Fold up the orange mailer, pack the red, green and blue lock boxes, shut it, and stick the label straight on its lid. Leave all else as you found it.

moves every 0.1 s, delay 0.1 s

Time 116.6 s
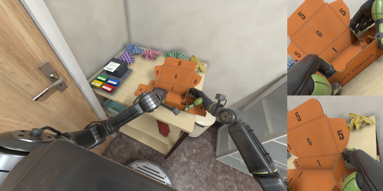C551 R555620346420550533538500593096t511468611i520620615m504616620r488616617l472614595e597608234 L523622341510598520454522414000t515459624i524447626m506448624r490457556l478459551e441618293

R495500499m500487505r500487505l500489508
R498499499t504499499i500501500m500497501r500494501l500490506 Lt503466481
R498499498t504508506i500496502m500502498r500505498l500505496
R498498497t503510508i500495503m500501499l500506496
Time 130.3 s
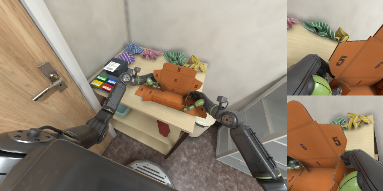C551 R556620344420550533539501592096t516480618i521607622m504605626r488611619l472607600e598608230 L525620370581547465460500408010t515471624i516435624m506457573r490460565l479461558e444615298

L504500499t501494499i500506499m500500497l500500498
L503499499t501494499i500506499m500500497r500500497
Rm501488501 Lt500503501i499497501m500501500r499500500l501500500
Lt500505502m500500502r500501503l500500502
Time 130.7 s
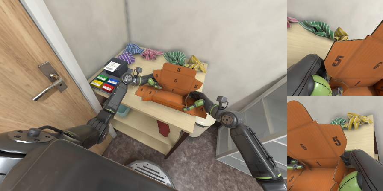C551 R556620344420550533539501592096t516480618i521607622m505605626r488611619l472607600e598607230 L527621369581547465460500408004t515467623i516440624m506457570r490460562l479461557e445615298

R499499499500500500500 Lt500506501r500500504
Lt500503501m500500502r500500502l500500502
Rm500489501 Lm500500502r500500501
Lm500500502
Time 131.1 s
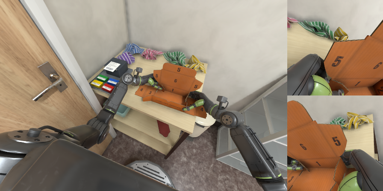C551 R556620344420550533539501592096t515480618i521607622m505605626r488611619l472607600e599607230 L527621369581547465460500408013t515474625i515435625m506457573r490460566l479461559e445615298

hold
Lt501499499
R498499499 Lt501498499
R497499499502499499500 L499499500t501497499i500501500
R497499499 Lt500495499i500502500
Lt501488498i501508498m500500498r500499498l500500498
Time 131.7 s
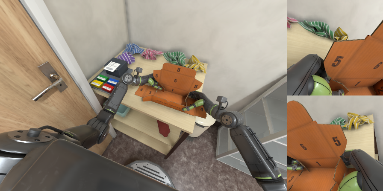C551 R555620344420550534539500592096t515480618i521607622m504605626r488611619l472607600e598608230 L527621370581547465460500408012t515473624i515435625m506457574r490460566l479461559e445615298

L500499500t501482495i502514495m500500497r500500497
Lt502481494i503516494m500500497r500500497l501500497
Lt501487495i502510496m500500497r500500497
L499498500500500500500t501488496i501508498m500500497r500500497l501499498
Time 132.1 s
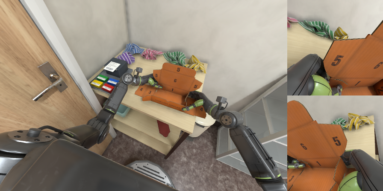C551 R555620344420550534539500592096t516480618i521607622m504605626r488611619l472607600e598608230 L527621370581547465460500408000t516463622i517446622m507457571r490460563l479461557e445615298

Lm500500497r500500497l500500498
Lt501487496i501509497m500500497r500500497l500500498
Lt501488496i501508497m500500497l500500498
Lt502484495i502511496m500500497r500499497l500499498
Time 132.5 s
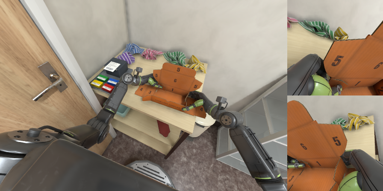C551 R555620344420550534539500592096t516480618i521607622m504605626r488611619l472607600e598608230 L527621370581547465460500408000t516463623i517446623m507456566r491460559l479460554e445615298

Lt502484494m500500497l500499498
Li502512495m500499498
Lt502483494i502513495m500499498r499499499l500499499
Ll500499499
Lr499499499
hold
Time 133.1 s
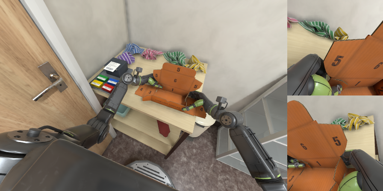C551 R555620344420550534539500592096t516480618i521607622m504605626r488611619l472607600e598608230 L527621370581547465460500408000t515462624i517446624m507455563r490458556l478458551e445615298

L500499500t501489496i501508497
L500499501500501500500t500497499i500502499
L500499502500502500500t500501500i500499500
L497499501t500503500i500496500
L494499499t500499499i500499500
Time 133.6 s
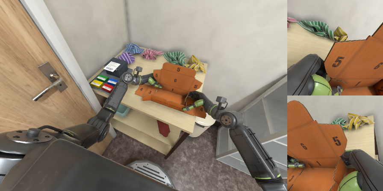C551 R555620344420550534539500592096t516480619i521607622m504605626r488611619l472607600e598608230 L527621370580547463458500409001t515466624i517445623m507455563r490458556l478458551e445614299

L491499498t500501499i499497500
L489499499t500509500i499491501m500500502r500501502l500501501
R499499499 L485499502t500512500i499489501m500501505r501503503l500501504
L482499504t500512500i499490501m500501504r500501506l500501503
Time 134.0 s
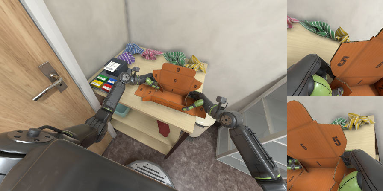C551 R555620343420550533538500592096t516480619i521607622m504605626r488611619l472607600e598608230 L522621371580547463458500409013t515474624i516436624m507456565r490460558l478459553e442614299

L479499507t500507500i500492501m500501507r500500504l501501505
L477498509t500505501i500492501r500500503
L473498511m499500506r500500502l500500503
L471498507t500503500i500495500r500500502l500500502
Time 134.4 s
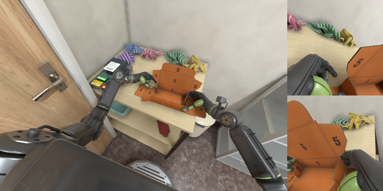C551 R555620343420550533538500592096t516480618i521607622m504605626r488611619l472607600e598608230 L512621375580547463458500409025t515482624i515426625m507457572r490460563l478460557e437613301

L471496498t500502500r500500502
L471494487t500502500i500498500r500500502
L470494475r500500502l501500501
L470496465
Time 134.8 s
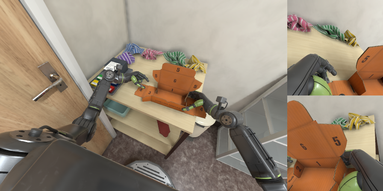C551 R555620343420550533538500592096t516480618i521607622m504605626r488611619l472607600e598608230 L499619370580547463459500409029t515484624i515423625m506457574r490460565l478460559e428614295

L473498459l500501501
L477499455
L480500454500501500500
L485500454
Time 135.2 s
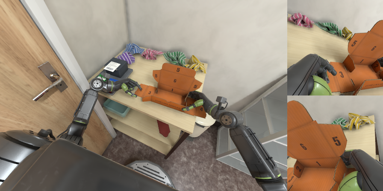C551 R555620343420550533538500592096t516480618i521607622m504605626r488611619l472607600e599608230 L488619354580547464459500409029t515484624i515423625m506457574r490460566l478461560e419617282

L496502456
L508504462
L517503474e508506479
L522502493
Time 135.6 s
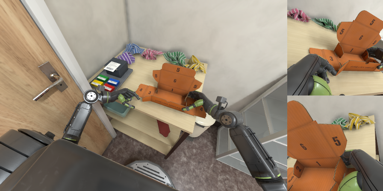C551 R555620344420550533538500592096t515480618i521607622m505605626r488611619l472607600e599608231 L489620336580547464459500409029t515484624i515423625m506457574r490460566l478461560e415620264

L523501520
L521500537
L518500533i499499500
L515500520
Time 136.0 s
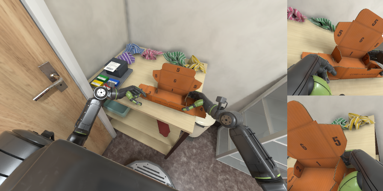C551 R555620344420550533538500592096t516480618i521607622m504605626r488611619l472607600e598608230 L498621347580547463458500409029t515484624i515423625m506457574r490460566l478461560e422620275

L516499511i499498500
L519499506t500499500i500499500
L520499501
L520499497t500498500i500501500
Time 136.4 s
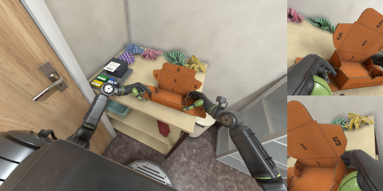C551 R555620344420550534539500592096t516480618i521607622m504605626r488611619l472607600e598608230 L506621350580547463458500409028t515484624i515424625m506457574r490460566l478461560e428621280

L518499494t501493499i501507499m500500499r500500499l501500499
L517499491t501487498i502512498m500500497r500500497l501500497
L514499492t501481496i502518496
L510499493t500489498i501511498m501500497r500500497l501500497
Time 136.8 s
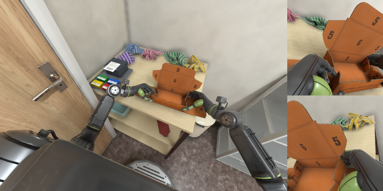C551 R555620344420550533538500592096t515480618i521607622m505605626r488611619l472607600e598608230 L514621348580547463458500409011t516472623i516435623m506457571r490460563l479461558e431622279

L507499495t500496500i500504500m501500497r500500497l501499497
L505499496t501495499i500503500m500500497
L503499497t501493499i500504500m500500497r500499497l500499498
L502500497t501491498i500507499m500500497
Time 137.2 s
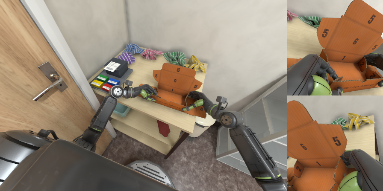C551 R555620344420550533539500592096t515480618i521607622m504605626r488611619l472607600e598608230 L516621346580547463458500409004t515467622i516441623m507457568r490460560l479460554e432622278

Lt502490498i501507498m500499498l500499498
Lt502491498i501507498m500499498r500499498
Li500504499m500499498l500499498
Lt502490497i501507498m500499498
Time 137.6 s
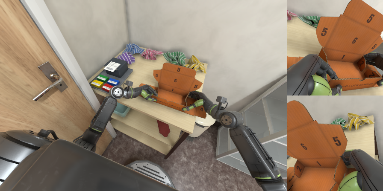C551 R555620344420550534539500592096t515480618i521607622m504605626r488611619l472607600e598608230 L516621346580547463458500409000t515463622i517445623m507456564r490459557l479459552e432622278

Lr499499499
L500499499t502488496i501508497
Lt502486496i501510497r500499499
Lm500500499r500499499
L500499499t503486495i502511496
Lt503484495i502513495
L500500499l500499499
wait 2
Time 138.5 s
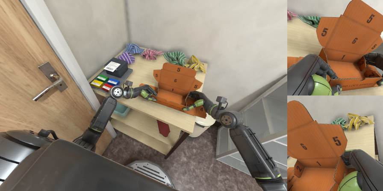C551 R555620344420550534539500592096t515480618i521607622m504605626r488611619l472607600e598608230 L516621346580547463458500409000t515462623i516446624m507455562r490457556l478458551e432622278

Lt503486495i502512496
L501499500t501494498i501505498
L500499502t500501500i500499500
L499499504
L496499506t500501500i499497500
L493499507t500498499i500499500
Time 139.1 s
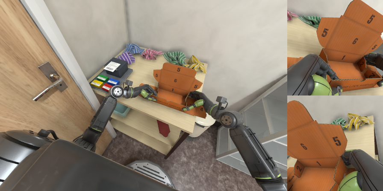C551 R555620344420550534539500592096t515480618i521607622m504605626r488611619l472607600e598608230 L516621347580547463458500409002t515466624i516444624m507455562r490457556l478458551e432622279

L489499508t500502499i500496500m500500501r500500501l500500501e499499504
L485498509t499504499i499492500m500500503r500500503l500502503
L482498509t499511500i499484501m500501504r500501504l500501503
L479498510t499508500i499490501m500501507l500501504
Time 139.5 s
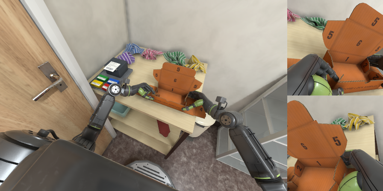C551 R555620344420550534539500592096t516481619i521607622m504605626r488611619l472607600e598608230 L511620351580547463458500409011t515472624i516437624m507455564r490458558l478459553e430621281

L476499512t500511500i500491501r500503504l500501502
L476499514t500505500m499500506r500502504l501502504
L485499509t501502500i500497500m499500504
Lm500500503r500500502l501501503
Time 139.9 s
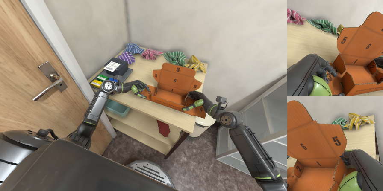C551 R555620344420550533538500592096t515480618i521607622m504605626r488611619l472607600e599608230 L501621356580547463458500409026t515483624i515425625m506456572r490460563l478461557e426619284

Lr500500502
L500498499m500500501
Ll500500501
Lt500503501i500495501
Lt499512502i499485502
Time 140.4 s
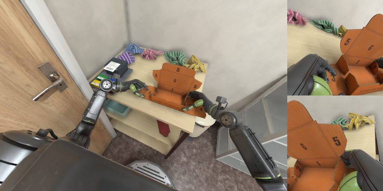C551 R555620344420550533538500592096t515480618i521607622m504605626r488611619l472607600e599608230 L501620357580547463458500409027t515483624i515424626m506457574r490460565l479461559e426619284

Lt500522501i500476500
Lt500525498i500477497
Lt501518497
Lt500509498i500494498
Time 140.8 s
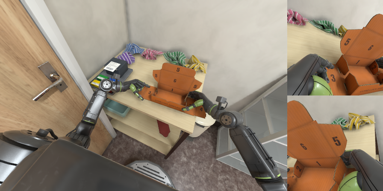C551 R555620344420550533538500592096t515480618i521607622m504605626r488611619l472607600e599608230 L501620357580547463458500409066t515509624i515398625m506457574r490460565l478461560e426619284

hold
hold
hold
L498497502503503502500t500491501i500510501
L496495506505507504500t500489501i500512501
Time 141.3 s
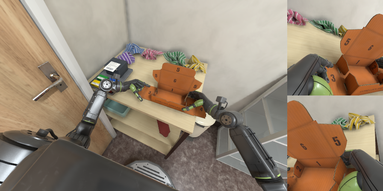C551 R555620344420550533538500592096t515480618i521607622m504605626r488611619l472607600e599608230 L501620357579549463457501410067t515510624i515399625m506457574r490460565l478461560e426618285

L495493509508510506500t500487501i500512499
L494492510510512507500t500489496i500511490
L493492510510513507500t500488489i501513482
L493493509510513507500t500488483i501510485
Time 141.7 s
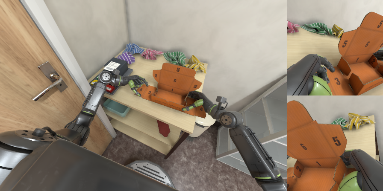C551 R555620344420550533538500592096t515480618i521607622m504605626r488611619l472607600e599608230 L498618361566561457441508420039t515492620i515419615m506457574r490460565l478461560e424613296

L494493508510513507500t500494489i500502493
L495494508510513508500t500495492i500501498
L496495507510513508500t500498500i500502499
L497496505510513507500t500498498i500501499
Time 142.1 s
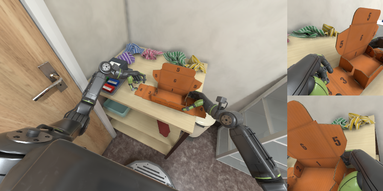C551 R555620343420550533538500592096t515480618i521607622m504605626r488611619l472607600e599608230 L495617365550575456425511435029t516484608i516423607m506457574r490460565l478461560e425606305

L498496503510513507500t500496499i500503499m500500499r500499500l500500499
L499497501510513507500t500501499i500500501m501500500r500499501l501500500
L499498500511513505500t500501499i500499500m500500501r500500501
L499498500511514502500m500500501
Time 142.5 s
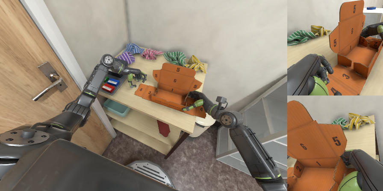C551 R555620343420550533538500592096t515480618i521607622m504605626r488611619l472607600e599608230 L493616366534585460412513454028t516483607i516424608m507457574r490460566l479461559e426601311

L499499499510514501500i500499500
L500499499510515501500
L501501498511515501500
L501501498511514501500
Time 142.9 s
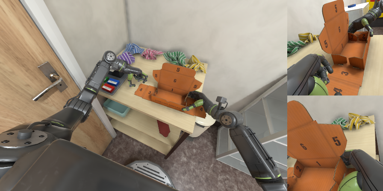C551 R555620343420550533538500592096t515480618i521607622m504605626r488611619l472607600e599608230 L493617367524591468404517477028t516483607i516423608m506457575r490460566l479461560e427598314

L500502498510514501500
L500502498510515501500
L500504498510515501500
L499504497510515501500
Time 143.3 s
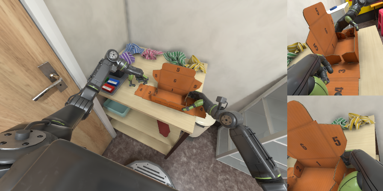C551 R555620343420550533538500592096t515480618i521607622m504605626r488611619l472607600e599608230 L493619367517596478402518502028t516483607i516423608m506457575r490460566l479461560e429596316

L499505497511515501500
L499507498511514501500
L498508498510515501500
L498509498509514501500
